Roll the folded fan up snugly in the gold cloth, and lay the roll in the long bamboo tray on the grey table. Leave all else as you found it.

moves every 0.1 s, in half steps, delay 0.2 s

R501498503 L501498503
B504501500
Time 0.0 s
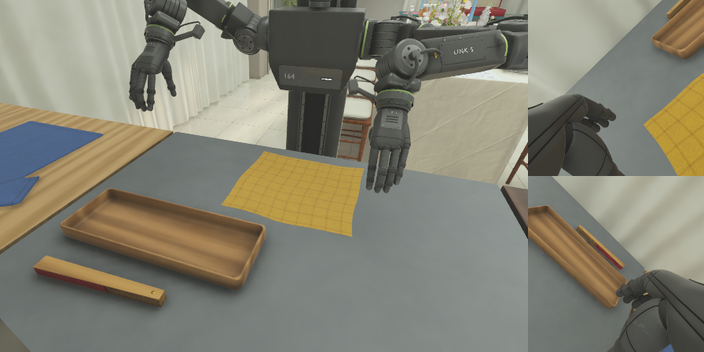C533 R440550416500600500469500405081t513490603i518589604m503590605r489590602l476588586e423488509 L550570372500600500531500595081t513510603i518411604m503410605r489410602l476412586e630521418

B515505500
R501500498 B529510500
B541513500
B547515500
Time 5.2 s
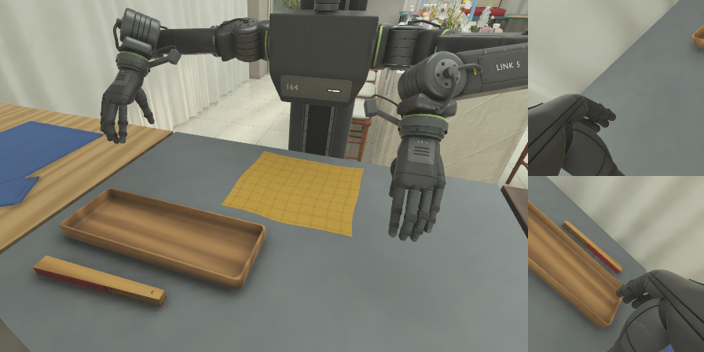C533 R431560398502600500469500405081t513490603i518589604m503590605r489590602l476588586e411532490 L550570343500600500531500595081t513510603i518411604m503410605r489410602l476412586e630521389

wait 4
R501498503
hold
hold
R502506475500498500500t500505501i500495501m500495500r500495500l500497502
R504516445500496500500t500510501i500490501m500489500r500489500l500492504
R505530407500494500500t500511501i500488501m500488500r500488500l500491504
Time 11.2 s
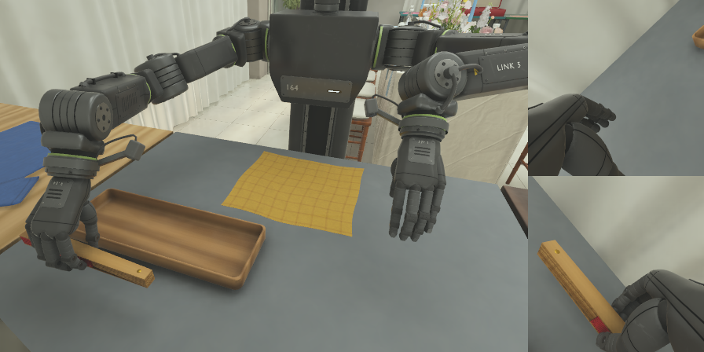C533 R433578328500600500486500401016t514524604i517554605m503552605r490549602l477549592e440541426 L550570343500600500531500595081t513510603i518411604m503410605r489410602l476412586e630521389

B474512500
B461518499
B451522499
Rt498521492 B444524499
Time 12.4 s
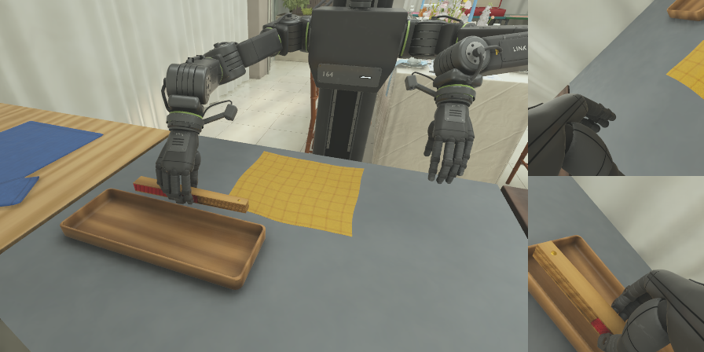C533 R465578365500600500486500401016t512524604i517553605m503552605r489550603l477549592e472541462 L582570380500600500531500595081t513510603i518411604m503410605r489410602l476412586e662522424

hold
hold
hold
hold
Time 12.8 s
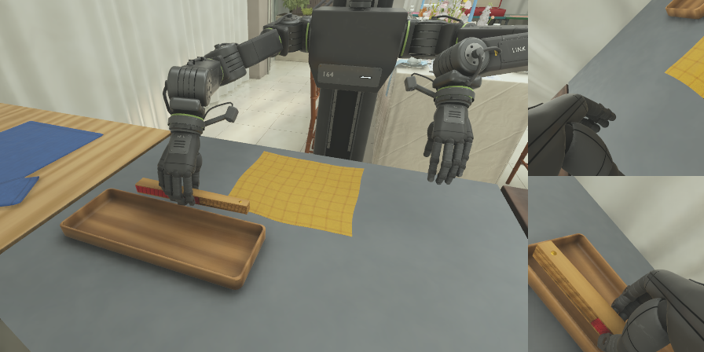C533 R464579364500600500486500401016t512524604i517553605m503552605r489550603l477549592e473541462 L582571379500600500531500595081t513510603i518411604m503410605r489410602l476412586e662522425

hold
hold
hold
hold
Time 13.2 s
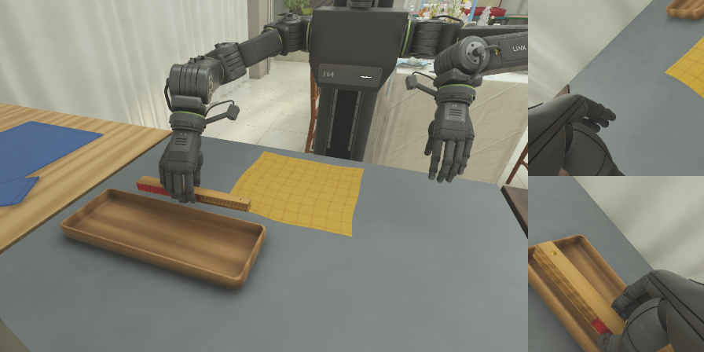C533 R465578365500600500486500401016t512524604i517553605m503552605r489550603l477549592e472541463 L582570380500600500531500595081t513510603i518411604m503410605r489410602l476412586e662521425

R527498521 L498504525500502500500t500497501i500504501m500504500r500504500l500503502
R554500541500502500500 L494510552500504500500t500491501i500509501m500509500r500510500l500507504
R588502567500504500500 L490516583500506500500t500488501i500512501m500512500r500512500l500509504
R611502582500506500500 L489520599500508500500t500488500i500512500m500512500r500512500l501510504
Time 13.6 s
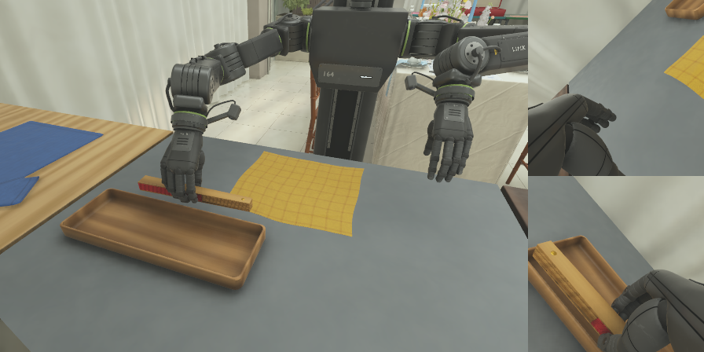C533 R467578366500600500486500401016t512524604i517553605m503552605r489550603l477549592e472541463 L582571381500600500531500595081t513509604i518413605m503412605r490412602l476414587e662522425

R624502591 L488520596500508500500t500489500i500510500m500511500r500510500l501509503
R630502593500506500500e468500536 L491516578500506500500t500486500i500507500m500504500r500506500l500505502
R632504594501506498500e472470524 L494510549500504500500t500498500i500501500m500501500r500501500l500503501
R631504596501506498500e479442510 Lt500492500i500504500m500503500r500501500
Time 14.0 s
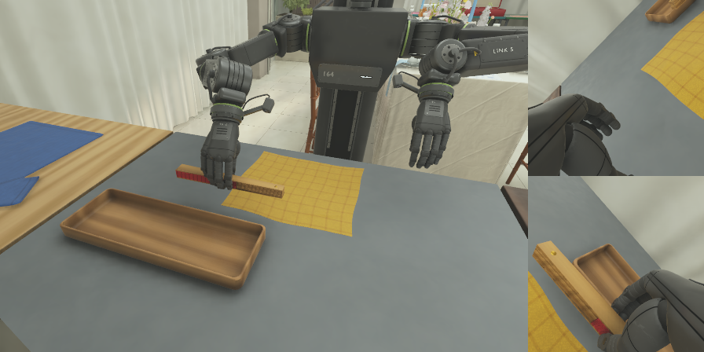C533 R483579378499600499483499401016t512524604i517553605m503552605r489550603l477549592e464546471 L580574395500600500535500594055t513494605i518428605m503427605r490427602l477425591e664523426

R632506597e491428496 Lt500503500i500500499m500502500r500501500
R630508597502504497500e504420483 Li500501500m500502500
R618524590501504498500e514422473 Li500498500
R600540577503504499500e523434470 Li500499500
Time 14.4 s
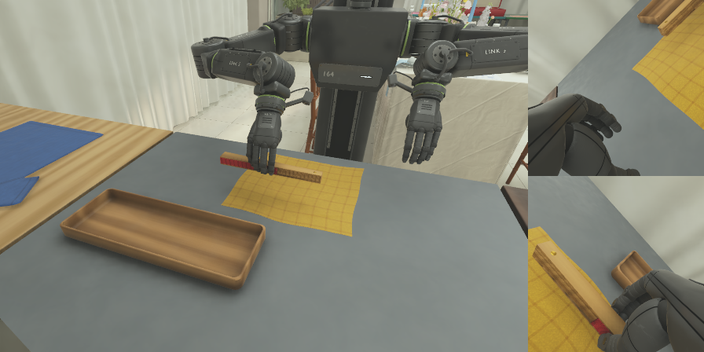C533 R505579392499600499480499402016t512524604i517553605m503552605r489550603l477549592e460540474 L580575400500600500536500593047t513489605i518431605m503429605r490428602l477427592e664524426

R571552555e525454471 L501498503
R542554534503502499500e525472474
R519552518e517492482
R506546509t499516495i500491497m500496498
